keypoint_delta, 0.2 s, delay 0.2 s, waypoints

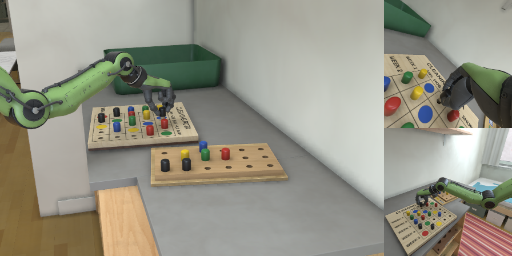R -99 429 1319, 18 97 13, 79 -22 57, 15, tips 15 31 124, 24 60 125, 6 61 125, -10 43 56. Base. Camera 1299, 0 35 94, 100 1 0

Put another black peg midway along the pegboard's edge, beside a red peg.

R500510500511497508489503492t501509497i499495499m500498499r500499501 B500500500
